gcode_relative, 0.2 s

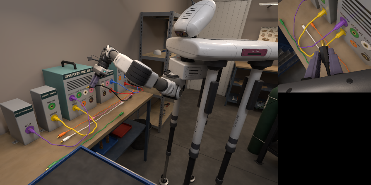R 714 -92 242, 51 23 -83, 40 -92 -1, 18. Base. Camera 610 783 558, -19 -90 -39, -98 19 3

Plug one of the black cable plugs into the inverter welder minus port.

G91 G1 X-13.1 Y0.0 Z-16.0 A0.0 B-0.3 C-8.2 S0.4
